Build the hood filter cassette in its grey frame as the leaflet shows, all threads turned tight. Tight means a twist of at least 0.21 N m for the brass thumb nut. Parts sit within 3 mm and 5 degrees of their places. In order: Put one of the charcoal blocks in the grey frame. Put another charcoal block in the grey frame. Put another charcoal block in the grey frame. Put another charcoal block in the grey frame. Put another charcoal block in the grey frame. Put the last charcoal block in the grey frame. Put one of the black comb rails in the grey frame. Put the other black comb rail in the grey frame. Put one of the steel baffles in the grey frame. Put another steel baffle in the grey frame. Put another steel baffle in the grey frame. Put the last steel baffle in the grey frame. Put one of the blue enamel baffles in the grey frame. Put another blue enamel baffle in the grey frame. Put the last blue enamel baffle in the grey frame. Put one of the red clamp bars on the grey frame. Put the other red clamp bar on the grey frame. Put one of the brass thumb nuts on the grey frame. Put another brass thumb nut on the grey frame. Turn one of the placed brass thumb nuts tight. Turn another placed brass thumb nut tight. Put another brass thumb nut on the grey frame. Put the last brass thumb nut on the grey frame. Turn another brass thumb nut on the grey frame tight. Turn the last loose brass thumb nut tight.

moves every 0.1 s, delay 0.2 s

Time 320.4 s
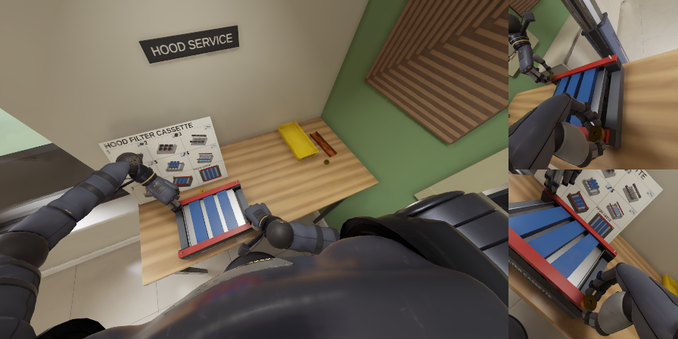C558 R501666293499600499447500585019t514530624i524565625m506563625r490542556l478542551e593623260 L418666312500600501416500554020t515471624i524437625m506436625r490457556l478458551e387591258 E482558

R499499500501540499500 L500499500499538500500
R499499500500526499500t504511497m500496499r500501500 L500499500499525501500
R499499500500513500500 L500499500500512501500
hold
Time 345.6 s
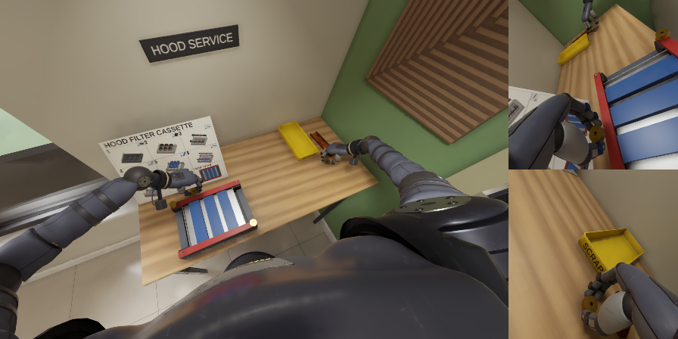C558 R597682377500600500421500561020t515528624i524562626m506564625r490541557l478541552e608598297 L440658321499600501421500439020t515471625i524437626m506436625r490458557l479459552e380592242 E482558

L499495467499482500500
Rr500501499 L498495467500482500500
L498495467500481500500
Rt502511497 L498495467500481500500
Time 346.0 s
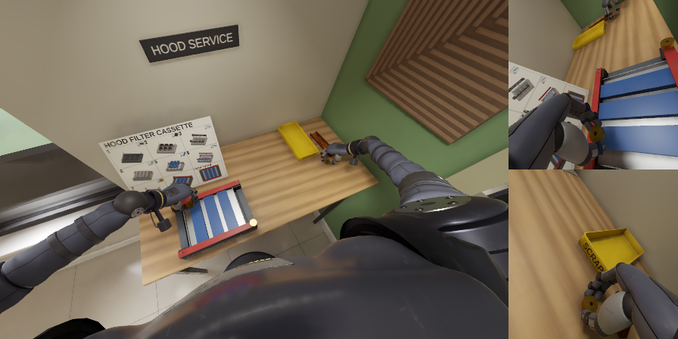C558 R597683377500600500421500561019t515528624i524562625m506564625r490542556l478542551e608598297 L439656306500600500441500419020t515471625i524437626m506436625r490458556l478458551e376590226 E482558

L498495468500482500500
L498495468499482500500
L498496468499481500500
L498496467500481500500
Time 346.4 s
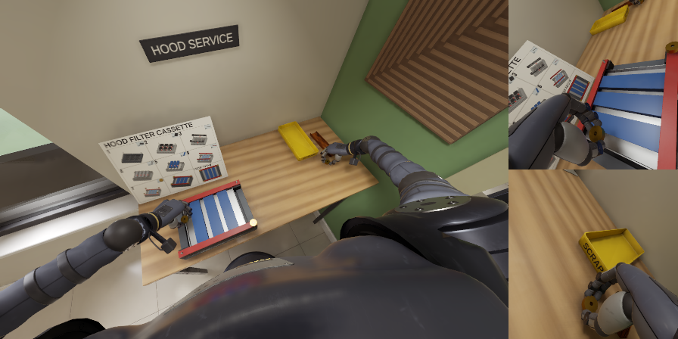C558 R597683377500600500421500561019t515528624i524562625m506564625r490543556l478542551e608598297 L439654291500600501466500406020t515471625i524437626m506436625r490458556l478458551e375589212 E482558

L499495467500482500500
L499496469500483500500
L498501473500485500500
L498508478500487500500
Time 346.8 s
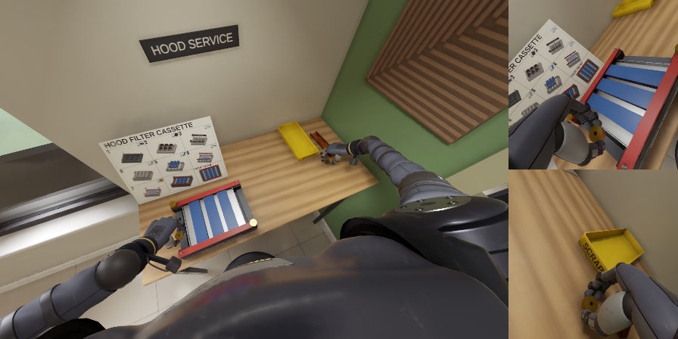C558 R597683377500600500421500561019t515528624i524562625m506564625r490543556l478542551e608598297 L438651277500600500494500400020t515471625i524437626m506436625r490458556l478458551e376586200 E482558

L499516486499492501500
L500522493499496501500
L500520497
L500514499
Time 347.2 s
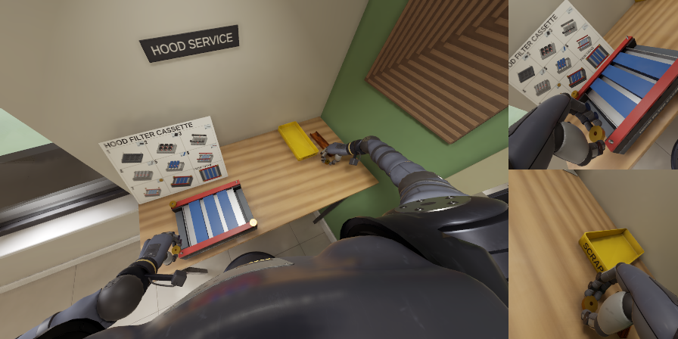C558 R597683377500600500421500561019t515528624i524562625m506564625r490543556l478542551e608598297 L437655267500600500513500401020t515471625i524437626m506436625r490458556l478458551e378587194 E482558

L500507500
hold
hold
R500499500
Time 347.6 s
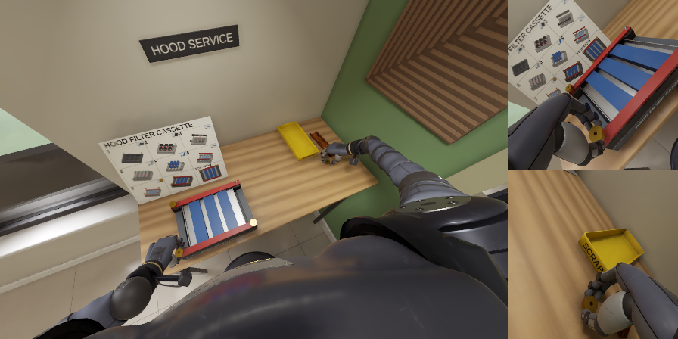C558 R597683377500600500421500561019t515528624i524562625m506564625r490543556l478542551e608598297 L438661266500600500514500401020t515471625i524437626m506436625r490458556l478458551e380590193 E482558

R500498500 L500501501
R500496500 L500502502
R497492499500499500500 L500503501
R494490498500497500500 L501502501
R487490495500492500500 L501501500
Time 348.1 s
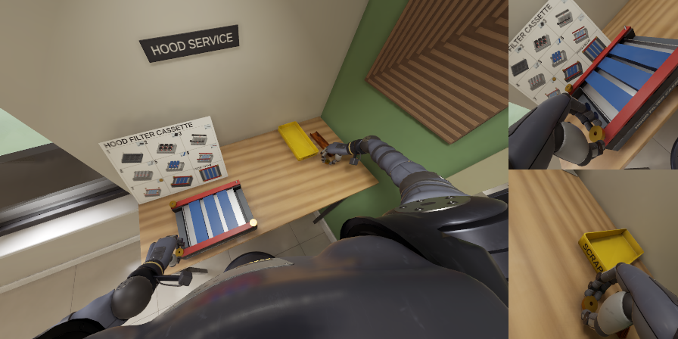C558 R597682377500600500421500561019t515528624i524562625m506564625r490543556l478542551e608597296 L438662267500600500514500401020t515471625i524437626m506436625r490458556l478458551e380590193 E482558

R479491492500488500500 L499500500
R473492491500486500500
R469492490500483500500 L499501500
R467492490500482500500e499497505 L499501499
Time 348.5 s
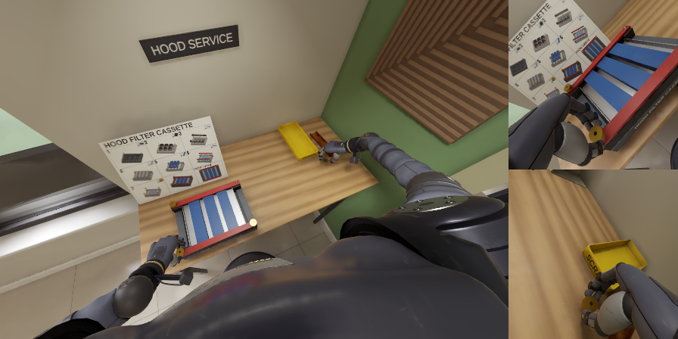C558 R591678375500600500414500552019t515528624i524562625m506564625r490543556l478542551e611595295 L438662267500600500514500401020t515471625i524437626m506436625r490458556l478458551e381591193 E482558

R466492490499482500500e497497507 L500501498
R467493489499482501500e495500507
R466493489500482501500 L501501500
R467492489500482500500
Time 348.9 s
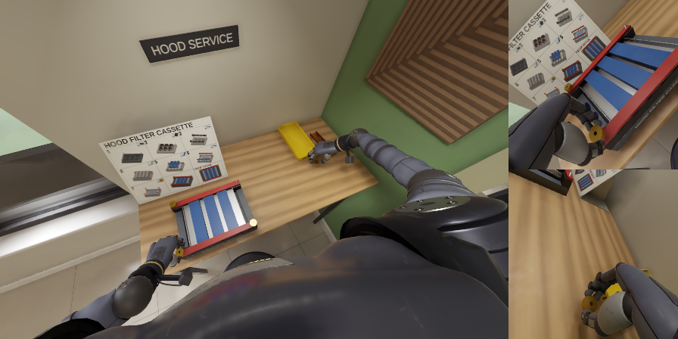C558 R577675371501600500404501527019t515528624i524562625m506564625r490543556l478542551e611594296 L437663267500600500514500401020t515471625i524437626m506436625r490458556l478458551e381590193 E482558

R467492490500482500500 L500501500
R467493490500482500500
R466493489500482500500
R466492489500482500500
